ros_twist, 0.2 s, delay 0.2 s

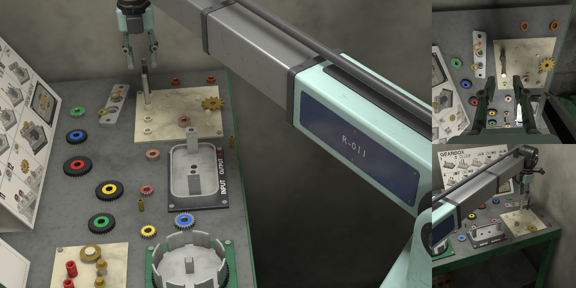R 852 -306 133, -1 0 -100, -80 -60 0, 35. Base. Camera -43 654 934, 47 -63 -62, -83 -56 -5

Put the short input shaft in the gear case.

twist: {linear: {x: 0.002, y: 0.005, z: -0.061}, angular: {x: 0.00, y: 0.00, z: 0.00}}
gripper: {position: 0.035}
cmd_vel: {linear: {x: 0.000, y: 0.000}, angular: {z: 0.00}}
